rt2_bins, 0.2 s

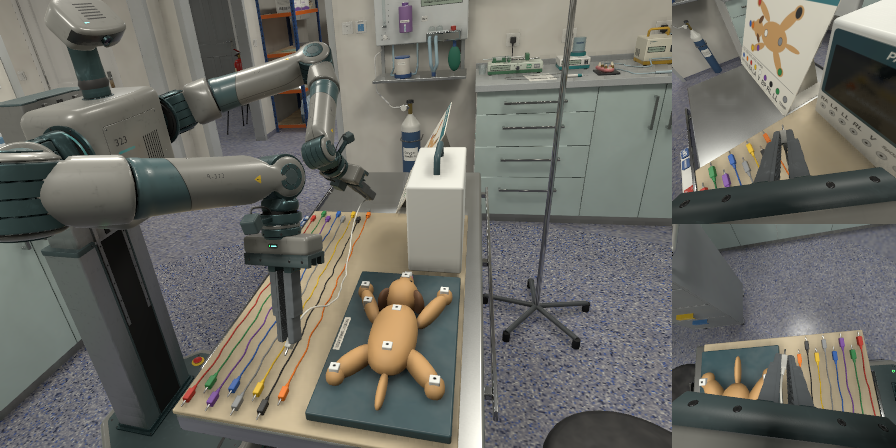R 617 -346 157, 6 -34 -94, -97 21 -14, 11. L 606 320 119, 32 63 -71, 89 -45 0, 11. Base. Camera 899 -872 641, -29 85 -44, 96 27 -10

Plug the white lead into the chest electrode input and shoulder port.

0 139 146 139 155 119 117 254 132 116 138 128 128 101 255 128 128 128
